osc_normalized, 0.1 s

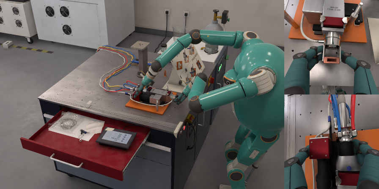R 707 -103 860, 49 -3 -87, -28 -95 -13, 102, tips 0 -59 146, 12 61 146, -12 58 147. L 451 -68 845, 58 -17 -80, -27 -96 2, 31, tips 0 24 145, 12 -24 146, -12 -23 146. Base. Camera 368 1692 2002, 15 -83 -54, -99 -16 -3

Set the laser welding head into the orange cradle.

[-0.001, 0.000, -0.027, 0.000, 0.000, 0.000, -0.38, 0.000, 0.000, 0.000, 0.000, 0.000, 0.000, 0.000, 0.000, 0.000, 0.005, -0.001, -0.007, 0.000, 0.000, 0.000, 0.75, 0.000, 0.000, 0.000, 0.000, 0.000, 0.000, 0.000, 0.000, 0.000, 0.000, 0.000, 0.000]
